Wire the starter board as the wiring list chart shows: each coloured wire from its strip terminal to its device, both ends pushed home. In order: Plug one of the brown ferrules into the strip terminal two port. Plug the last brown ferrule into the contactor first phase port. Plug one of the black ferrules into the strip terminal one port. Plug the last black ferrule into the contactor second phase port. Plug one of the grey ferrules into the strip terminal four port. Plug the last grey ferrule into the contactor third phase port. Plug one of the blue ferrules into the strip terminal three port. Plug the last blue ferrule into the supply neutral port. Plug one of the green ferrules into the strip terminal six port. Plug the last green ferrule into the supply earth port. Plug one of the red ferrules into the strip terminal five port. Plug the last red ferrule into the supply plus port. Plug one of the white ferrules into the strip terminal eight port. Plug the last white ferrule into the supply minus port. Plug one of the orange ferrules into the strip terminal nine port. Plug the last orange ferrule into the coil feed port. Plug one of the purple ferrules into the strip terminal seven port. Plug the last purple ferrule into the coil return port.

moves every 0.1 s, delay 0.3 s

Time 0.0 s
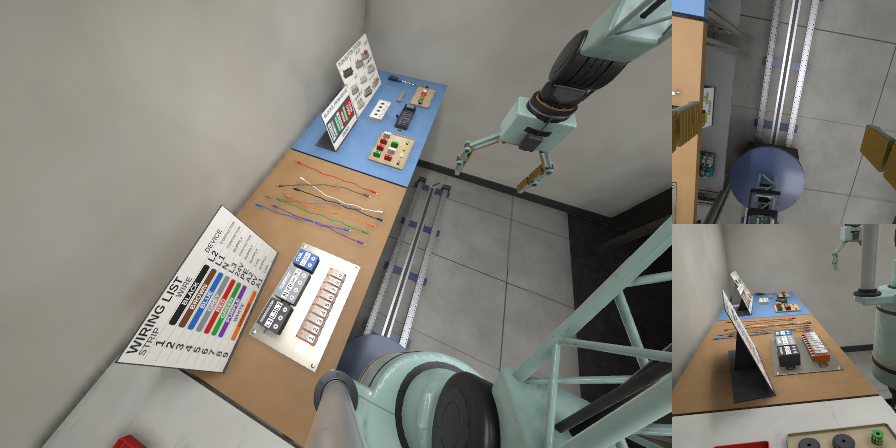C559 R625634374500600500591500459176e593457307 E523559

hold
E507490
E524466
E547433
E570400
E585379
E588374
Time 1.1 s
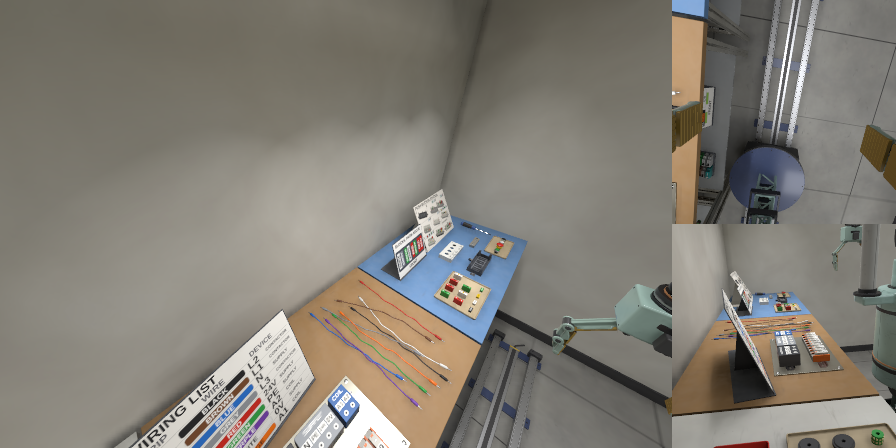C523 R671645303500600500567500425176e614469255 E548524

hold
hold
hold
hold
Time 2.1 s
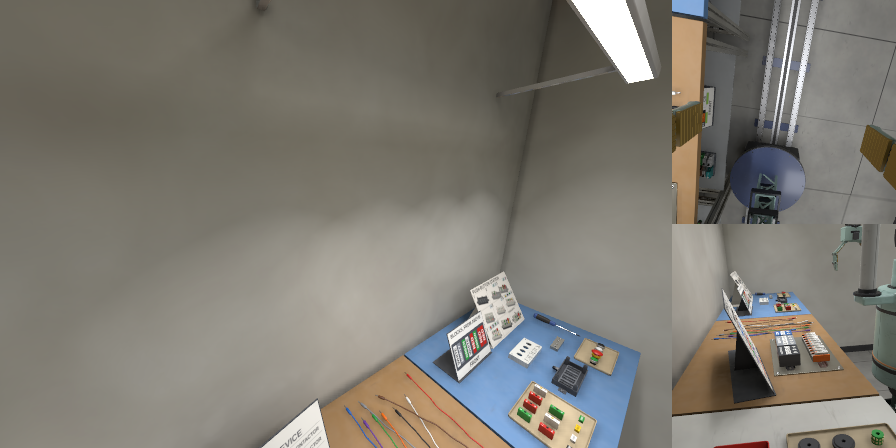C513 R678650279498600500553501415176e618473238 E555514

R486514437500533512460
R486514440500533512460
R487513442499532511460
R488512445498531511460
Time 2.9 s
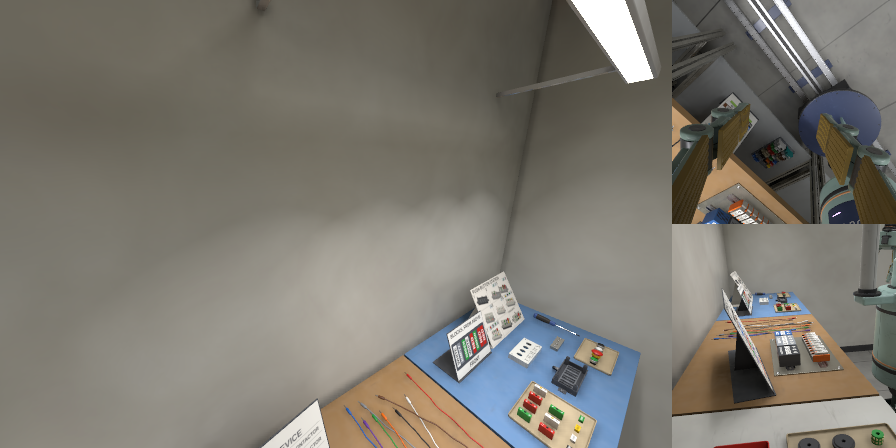C513 R667660233475596515467506406069e635476207 E555514

R497503488498507503500
R499501496
hold
hold
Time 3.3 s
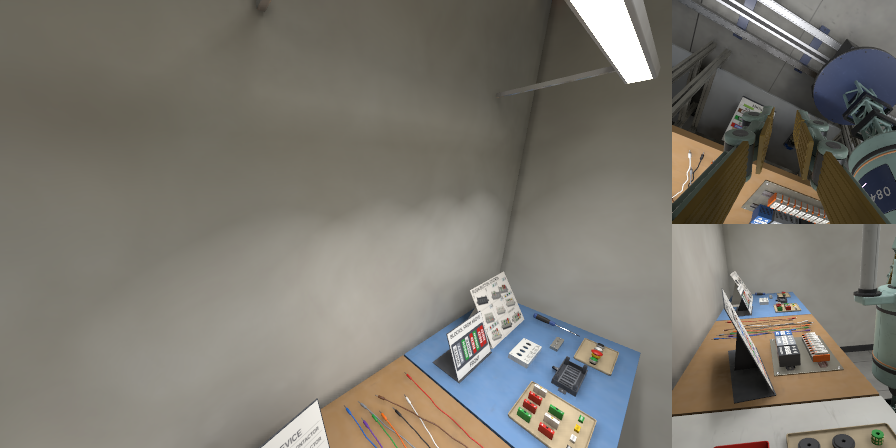C513 R664664218471592525439502421018e640478195 E555514

hold
B500500502
B501500505
B502500509
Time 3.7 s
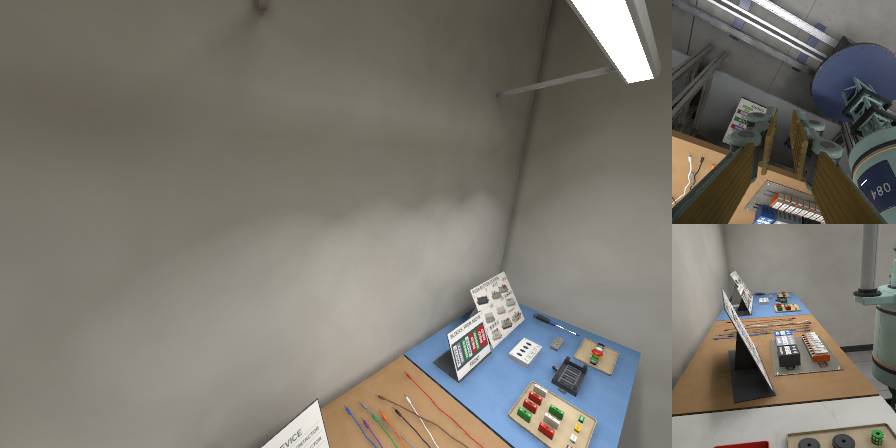C513 R664664218470593523440500420018e640478196 E555514

B502500513
B503500517
B504500521
B505499525
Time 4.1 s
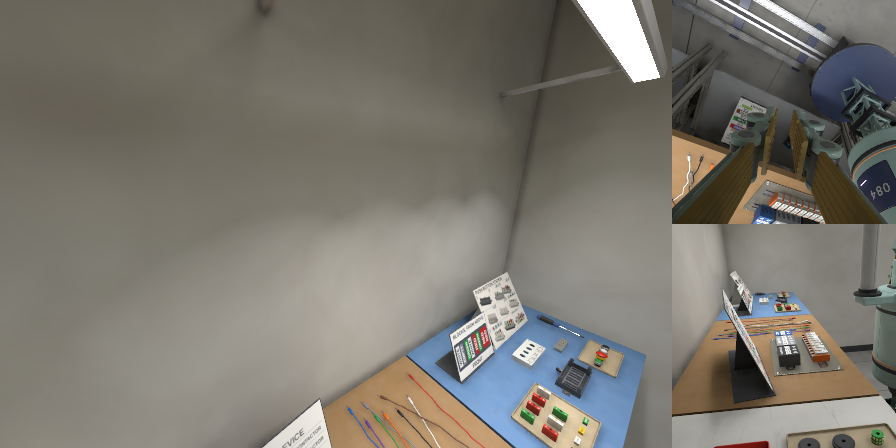C513 R664664218470593523440500420018e639478196 E555514

B506499528
B508500531
B510499535
B511498539
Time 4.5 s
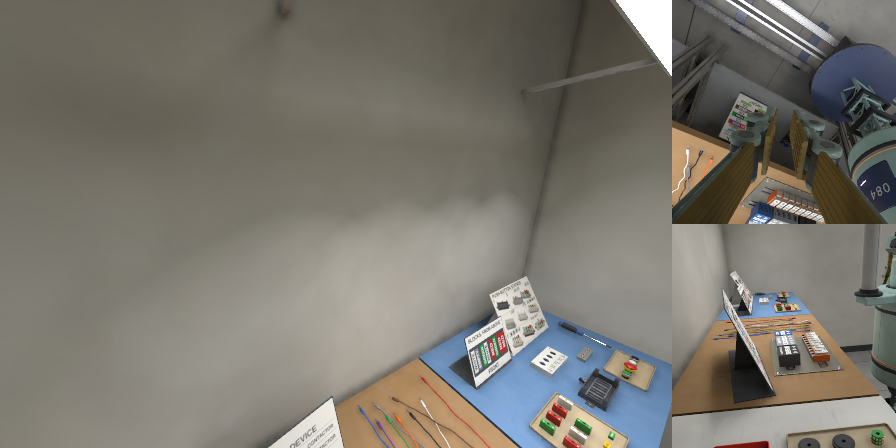C513 R664664218470593522440500420018e640478197 E555514

B513498542
B515497545
B517496548
B520495551
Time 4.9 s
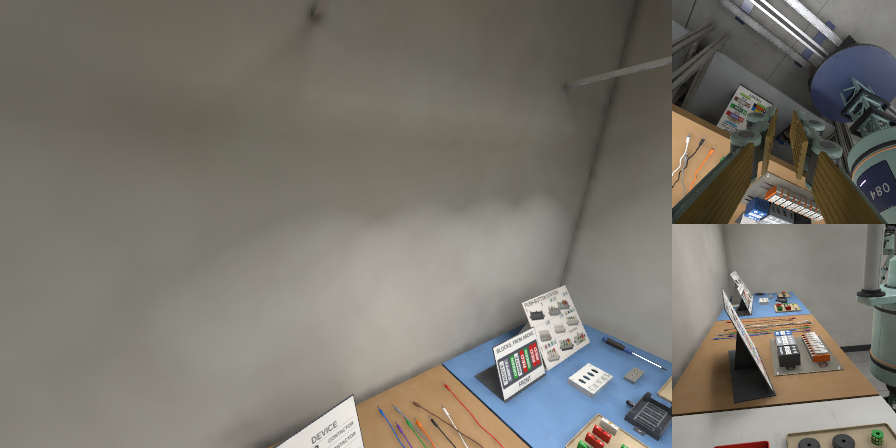C513 R664664218470593522440500420018e640478199 E555514

B522493554
B525491557
B527489560
B530486563
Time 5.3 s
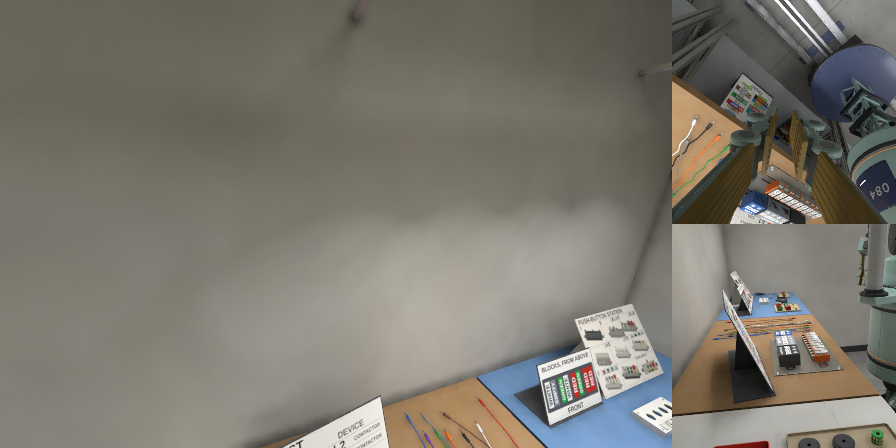C513 R664664218470593522440500420018e639478197 E555514

B533483565
B535480567
B537477570
B539473572
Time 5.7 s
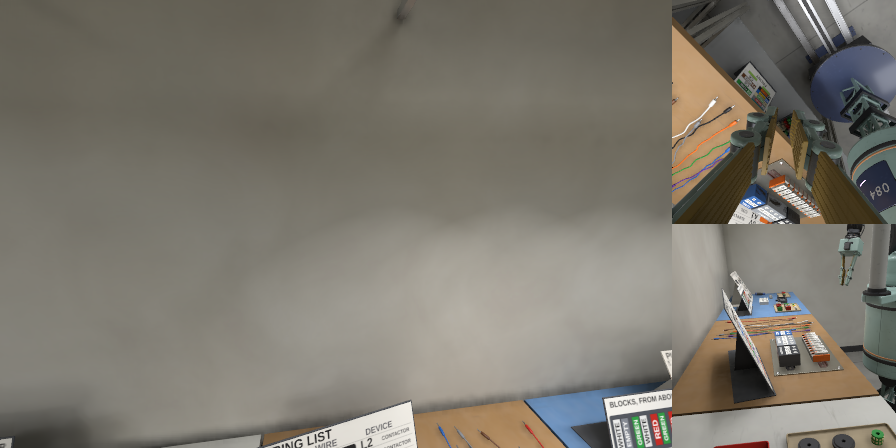C513 R664664218470593522440500420018e641478200 E555514

B540468574
B541463575
R500500500501501500500 B541459577
B542455579
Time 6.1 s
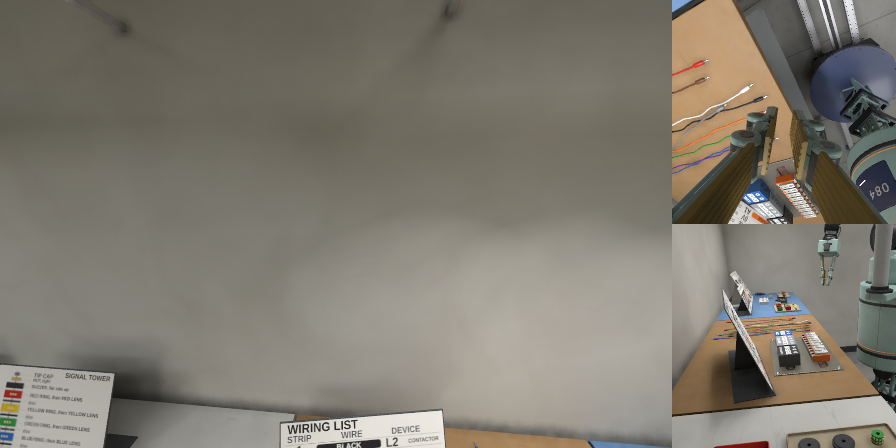C513 R664664218470593522440499420018e639478197 E555514

B541451580
B539446581
B536441582
B534437582
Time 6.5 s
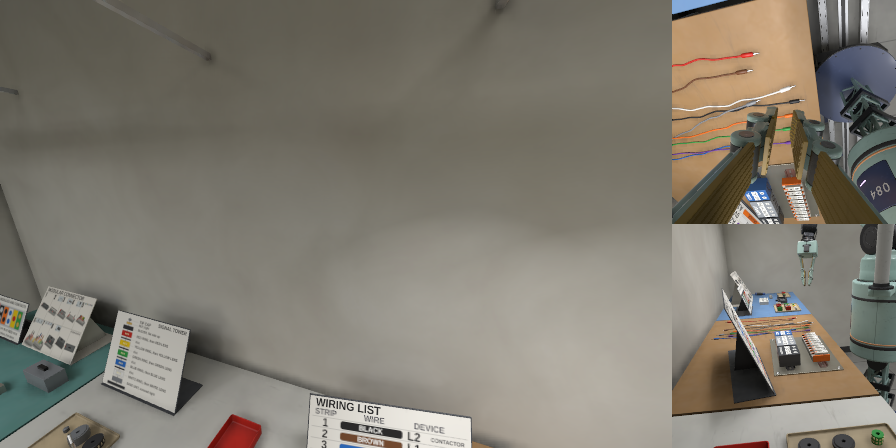C513 R664664218470593522440499420018e642478199 E555514

B532434583
B529431584
B524429585
B519427584
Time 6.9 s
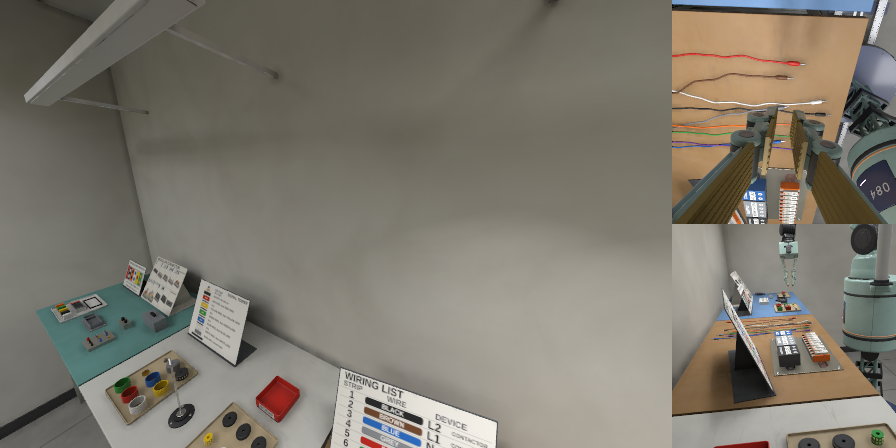C513 R664664218470593522440499420018e639478197 E555514

B515426584
B510425584
B505425584
B501427583
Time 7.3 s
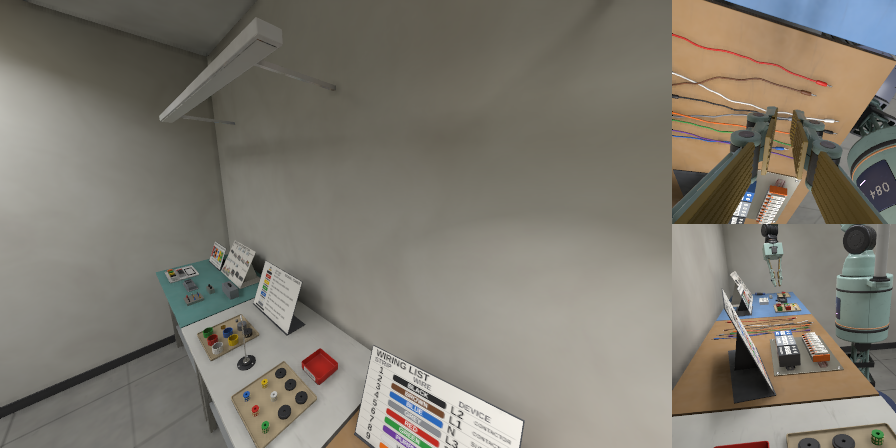C513 R664664218470593522440499420018e642478197 E555514

B497429582
B492431581
B488434581
B486437580
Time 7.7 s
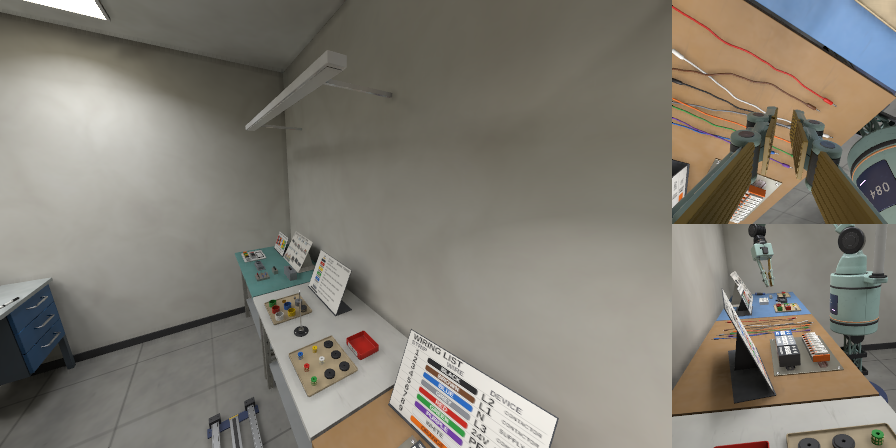C513 R664664218470593522440499420018e641478197 E555514

B483441578
B480445576
B478450574
B477454573
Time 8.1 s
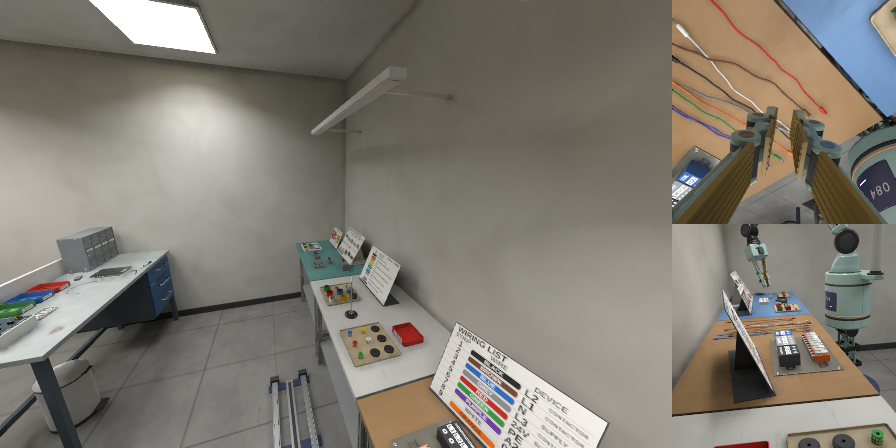C513 R664664218470593522440499420018e639478197 E555514

B477458571
B476463569
B476467566
B477471564
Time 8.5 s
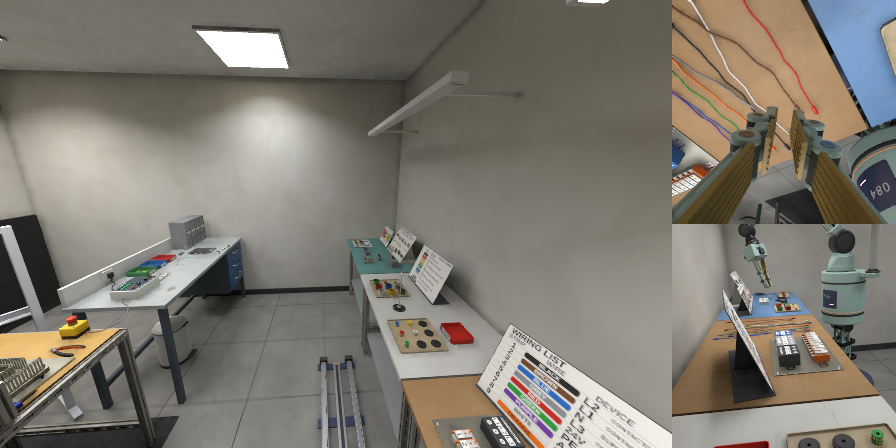C513 R664664218470593522440499420018e640478197 E555514

B478475561
B479478558
B481481556
B482484553
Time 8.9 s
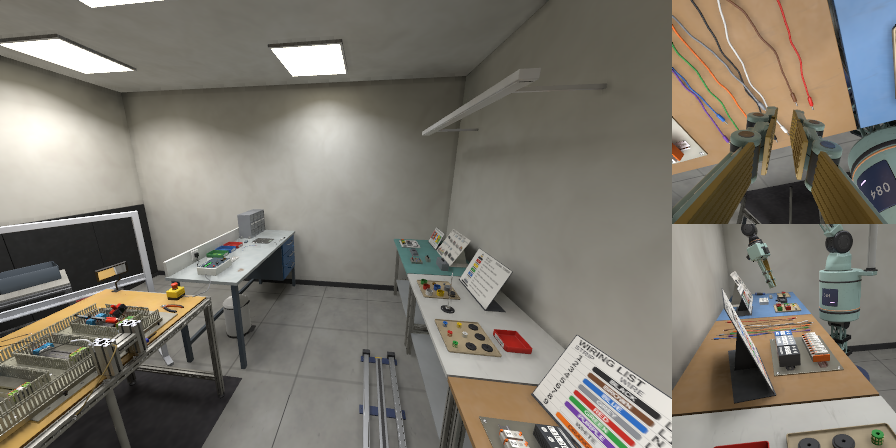C513 R664664218470593522440499420018e639478198 E555514

B484487550
B485489547
B487491543
B488493540
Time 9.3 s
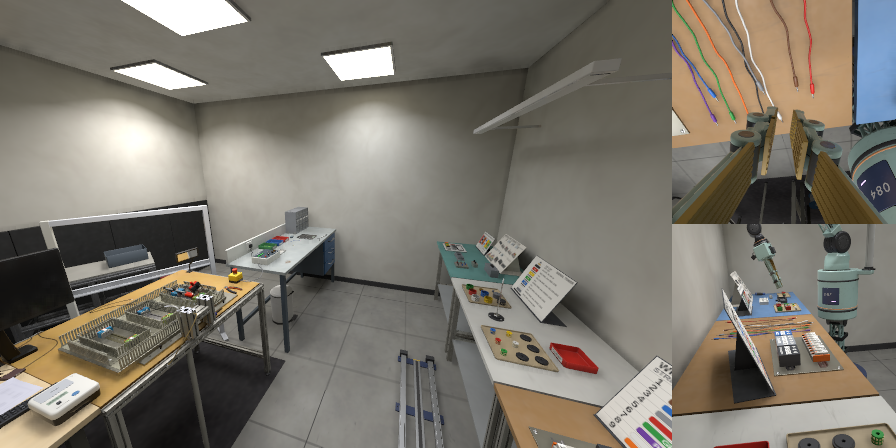C513 R664664218470593522440499420018e639478197 E555514

B490494537
B492495533
R501500499 B493496529
B494497526
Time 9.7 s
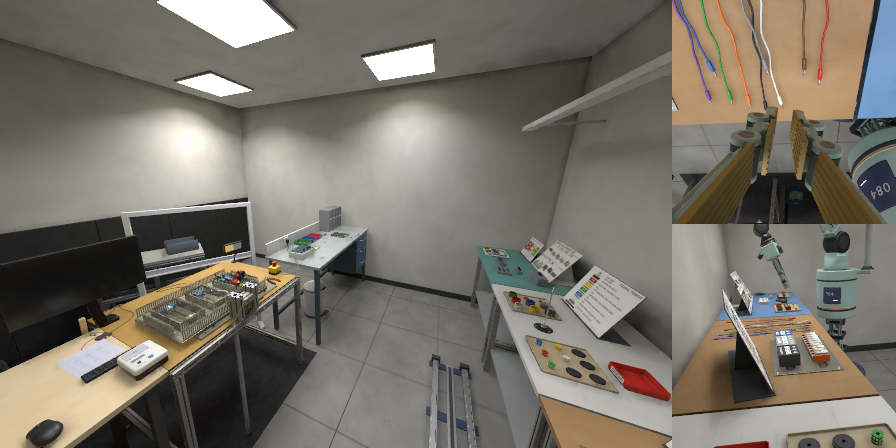C513 R664664218470593522440500420018e640478197 E555514

B495498523
B496498519
B497498515
B497499511
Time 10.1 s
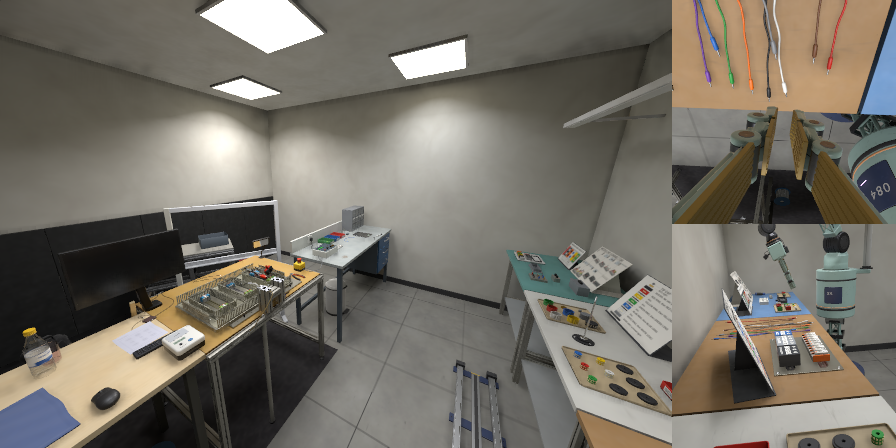C513 R664664218470593522440500420018e639478197 E555514

B498500507
B499500504
hold
hold
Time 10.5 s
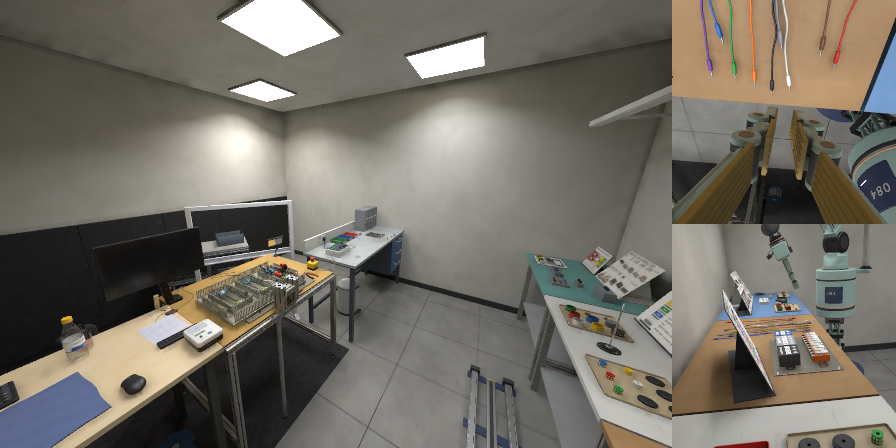C513 R664663218470593522440500420018e640478196 E555514

hold
hold
hold
E491504
